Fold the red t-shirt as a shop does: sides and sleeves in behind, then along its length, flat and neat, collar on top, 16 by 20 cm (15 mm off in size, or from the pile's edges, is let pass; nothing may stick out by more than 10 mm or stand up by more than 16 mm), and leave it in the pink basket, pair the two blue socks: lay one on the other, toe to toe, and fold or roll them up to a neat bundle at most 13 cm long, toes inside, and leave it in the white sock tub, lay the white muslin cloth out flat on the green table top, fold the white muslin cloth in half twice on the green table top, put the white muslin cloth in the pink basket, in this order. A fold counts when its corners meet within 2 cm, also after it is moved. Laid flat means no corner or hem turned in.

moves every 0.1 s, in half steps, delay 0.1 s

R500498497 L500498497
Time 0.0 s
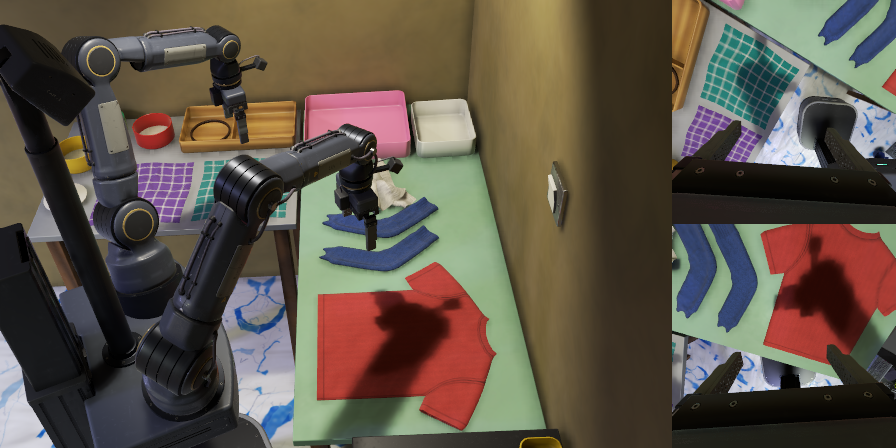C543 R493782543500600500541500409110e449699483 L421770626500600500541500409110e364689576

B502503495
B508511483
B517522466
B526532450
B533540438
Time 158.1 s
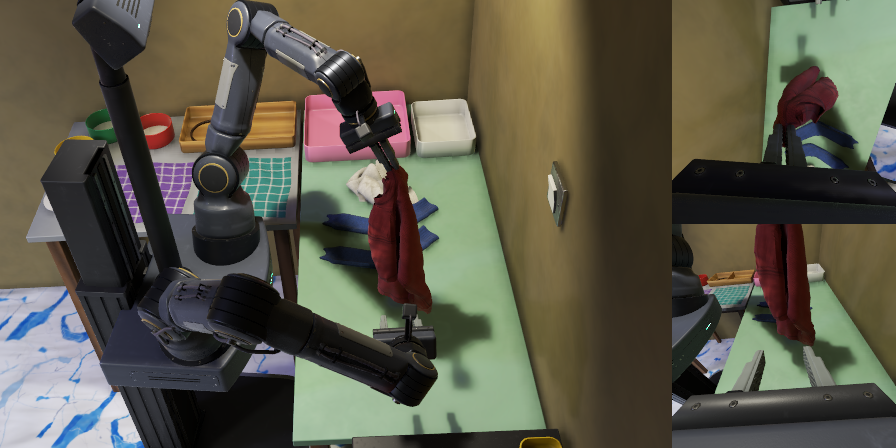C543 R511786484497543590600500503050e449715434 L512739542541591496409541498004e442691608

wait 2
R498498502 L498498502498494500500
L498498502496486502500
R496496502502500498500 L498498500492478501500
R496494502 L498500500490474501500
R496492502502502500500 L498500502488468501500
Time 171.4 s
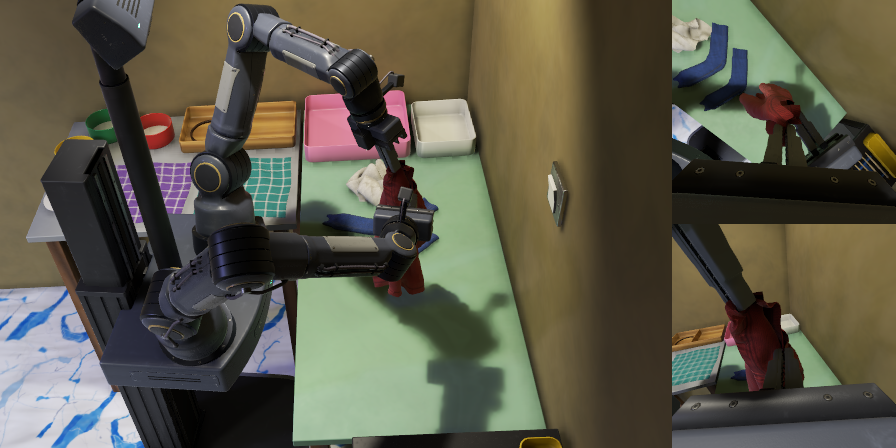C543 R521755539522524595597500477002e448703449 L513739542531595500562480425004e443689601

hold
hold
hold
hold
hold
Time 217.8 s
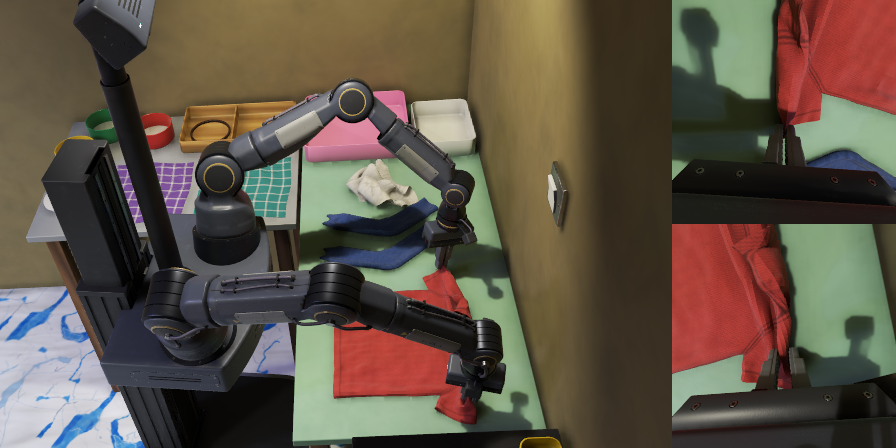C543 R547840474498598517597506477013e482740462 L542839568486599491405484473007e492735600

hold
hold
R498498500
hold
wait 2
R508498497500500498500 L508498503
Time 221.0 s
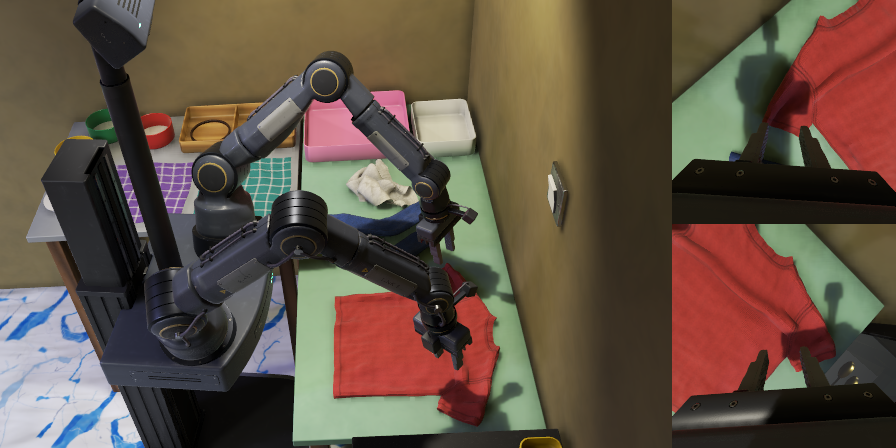C543 R533822488516599504566492426040e467710479 L543822561516599497441507420040e480712589

R425494562497526508500e470470568 L492494505492464505500
R426496564497528508500 L491496507492464503500
R429496562497528508500 L492496503492464503500
R429496562497528508500 L492496501492462503500
R435498561499528508500 L494498502494464505500
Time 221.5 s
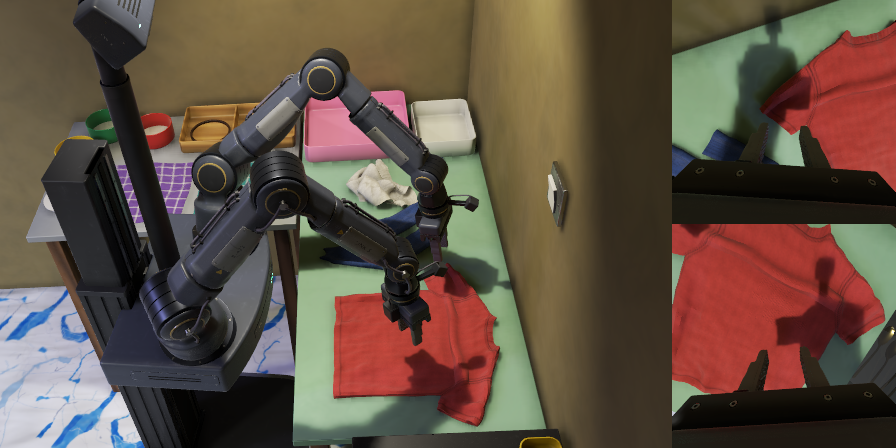C543 R515821505510600498546494412040e459703495 L541821562513599494470498405040e479711589

R439500561499526508500 L496498502494464505500
R441502561497522508500 L498500502494464505500
R441504563495520508500 L498504502496464506500
R441508561495518508500 L498508502496464506500
R445512560497518508500 L498512500496462506500
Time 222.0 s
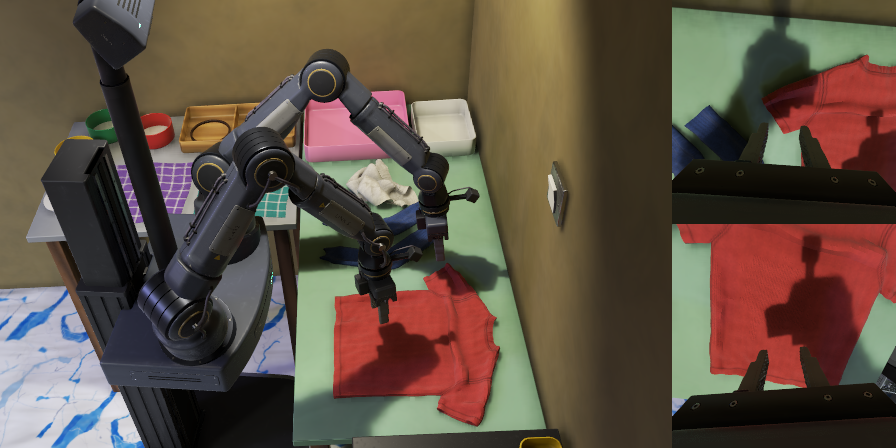C543 R500822521502600494528493404040e452702510 L541822563510599493502492400040e479712587

R445516560497518508500 L498516500496462506500
R447520560495518508500 L498518500496464506500
R447522558495518508500 L498522502496464506500
R451524556497518508500 L500522500496464506500
R457524555498518506500 L500524500498466506500
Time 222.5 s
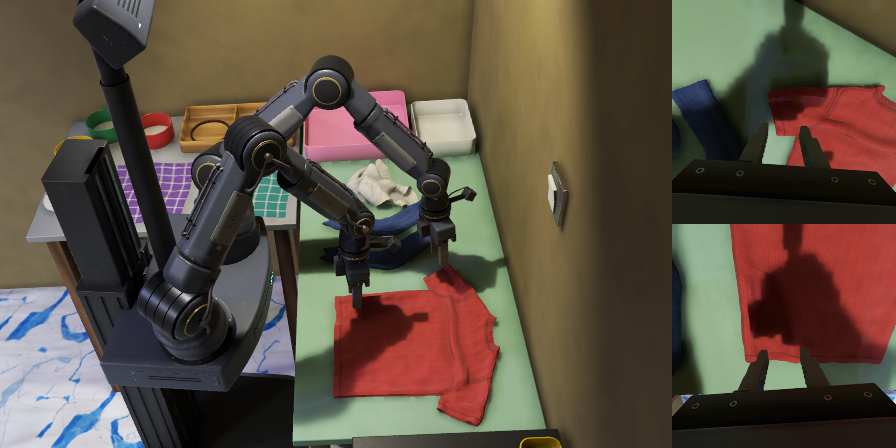C543 R487827536494599490513491401040e447706523 L541827563508599492535489407040e482715584

R460524551498516506500 L500524500498468506500
R469520540498512506500 L498520500498474504500
R478514526498508504500 L500514500498482502500
R487508515500506502500 L500506498498490502500
hold
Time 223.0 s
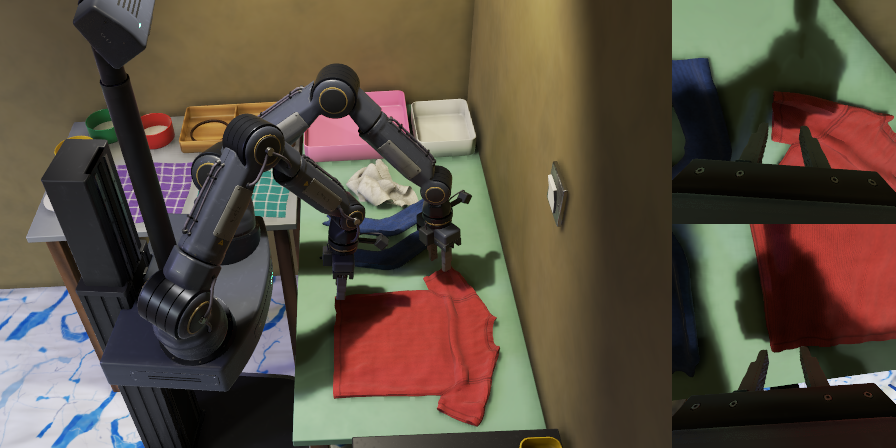C543 R480832545489599489503489401040e446710531 L541832564506599491554489417040e484718582

hold
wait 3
L496498498
hold
hold
L498498498
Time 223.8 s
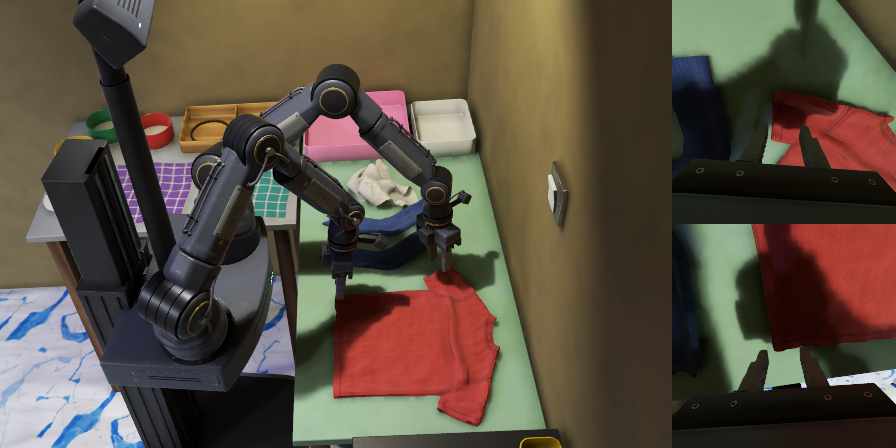C543 R480832546489599489502490401040e446710531 L541832563505599491554489417040e484718582

hold
R498500498 L498500498
R500510498 L500510500
R500522498 L500520500
R500528500 L500528502
R498528502 L498528502
R500528502 L498528502
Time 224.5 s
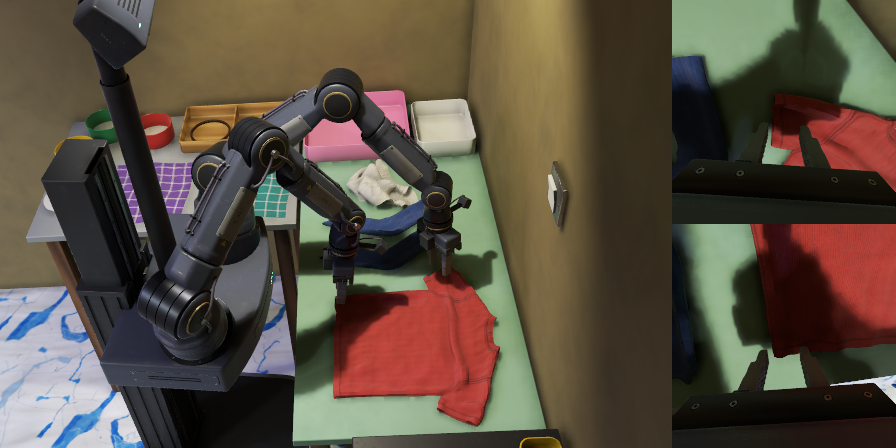C543 R480838546489599489502489401040e448714533 L541838564505599491554489417040e487721582

R498526500 L500524500
R498516500 L500514500
hold
L498498500
R498498498
hold
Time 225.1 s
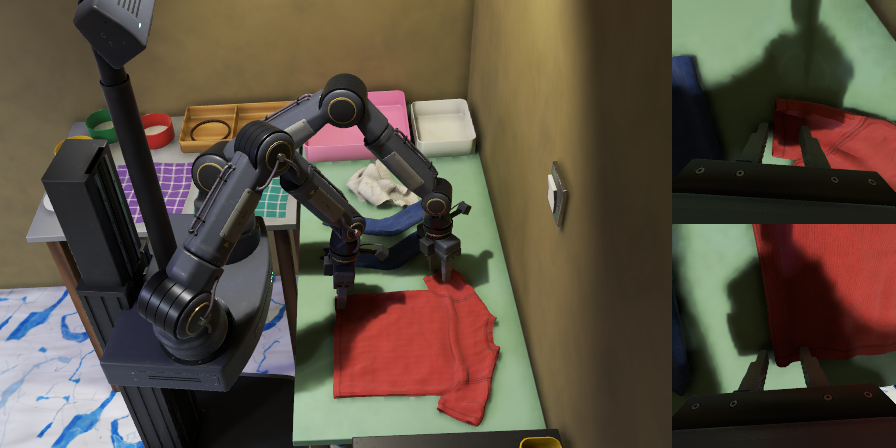C543 R480841546489599489502489401040e450716534 L541841564505599491554489417040e488724582

R498500498 L498500498
R498502498 L498502498
R498504498 L498504498
R498504498 L500504498
R498504498
L498502498
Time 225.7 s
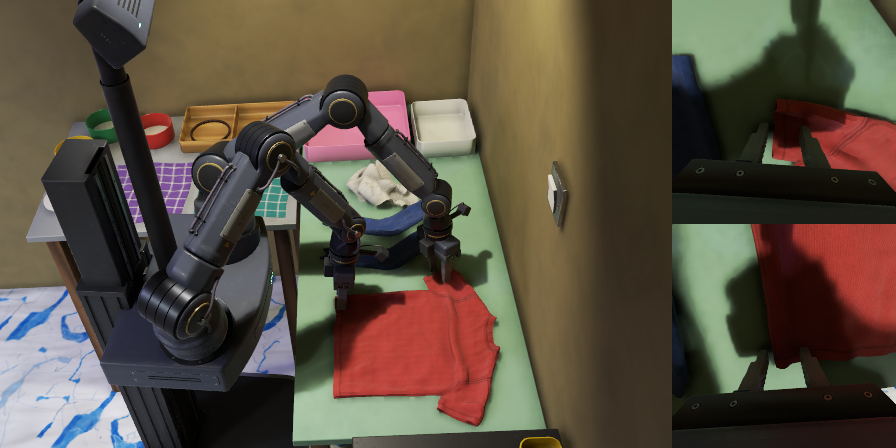C543 R480842546489599489502489401040e450717534 L542842564505599491554489417040e489724582

R496502500
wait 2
R496502498500500500495 L498502498500500500494
R496502496 L498502496
R497502494500500500490 L500502494500500500490
R497500492
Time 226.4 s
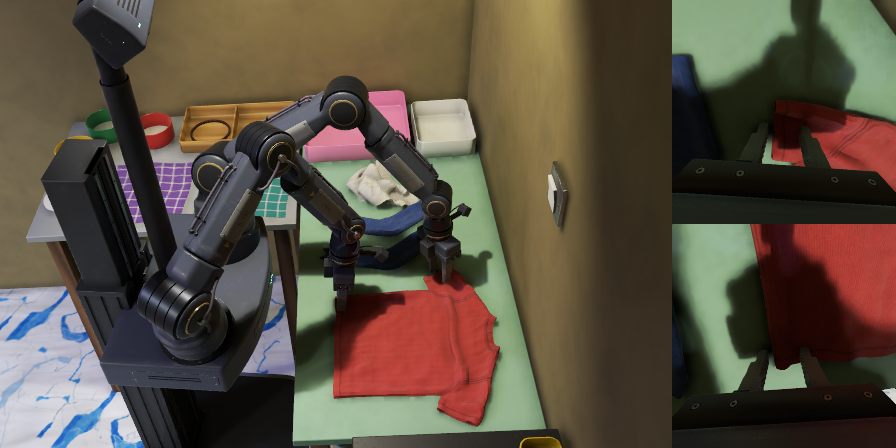C543 R480843546490599490502490401041e451717534 L542843564505599491554490417040e489725581

R497500492498498502485 L503502492498500498485
R499500492
R500500494500500500494 L503500492500500500494
R499500492 L501500492500500500500
R498500494500500498497 L501500492498500500496
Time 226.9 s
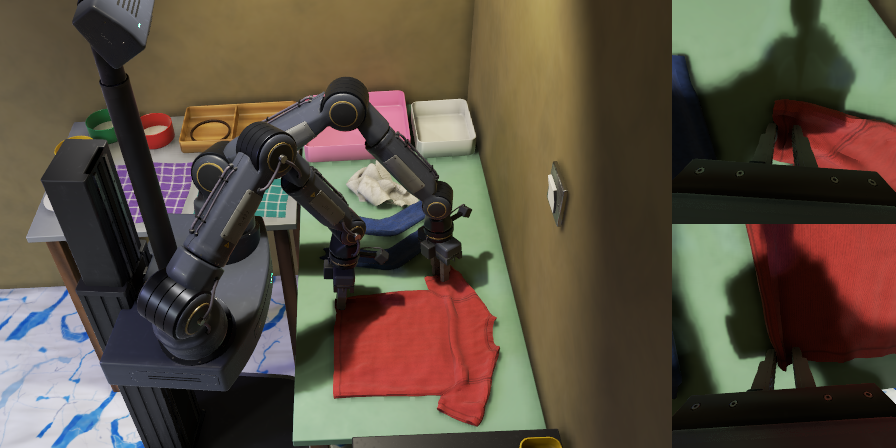C543 R480843544489599489503490401020e451717533 L542843563505599491554490417020e489725580

R498502494 L501502492
R498502494500500500495 L502500496500500500495
R499502492 L502500494500500498500
R499502492500500500497 L502500494500500498497
L500502494
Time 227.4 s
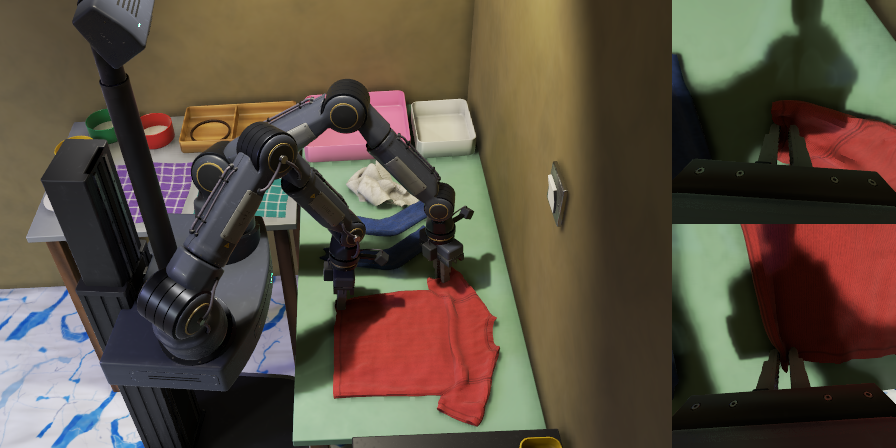C543 R480843543489599489503490401008e451717533 L543843562506599491554489417008e489726580

R498502494500500500497 L500502494500500500497
R498500494 L500500494
R498502494 L500502496
R497502494 L500502496
R497502494 L500502496
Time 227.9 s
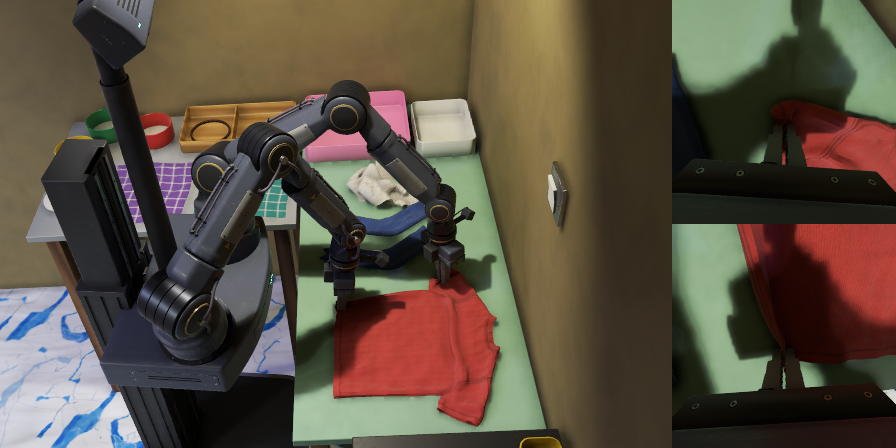C543 R480843542490599490503490401004e452716532 L544843561506599491554489417004e489726579

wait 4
L496504498
R498504496
hold
hold
hold
R498500498502500500500 L498492498504504500500
R498494496506500500500 L496478496506508500500
